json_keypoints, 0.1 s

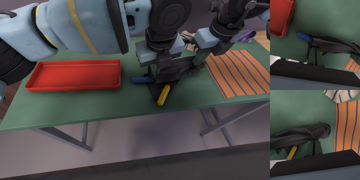R 507 -266 86, 17 1 -99, 15 -99 1, 3. L 479 -109 87, 17 -9 -98, 14 -98 12, 2. Base. Head -7 56. Camera 214 -9 380, 55 -7 -83, -12 -99 0
{"right": {"points": [486.5, -267.8, 204.6, 504.9, -254.7, 86.2, 508.4, -277.5, 86.5]}, "left": {"points": [458.3, -97.4, 204.6, 480.6, -119.3, 88.3, 477.6, -97.9, 85.7]}, "base": [0.0, 0.0, 0.000], "head": [-0.121, 0.979]}

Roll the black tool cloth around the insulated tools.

{"right": {"points": [487.8, -270.3, 203.6, 506.6, -261.2, 85.0, 509.4, -281.0, 85.7]}, "left": {"points": [458.6, -94.9, 203.7, 480.7, -113.6, 86.8, 477.8, -93.9, 84.8]}}
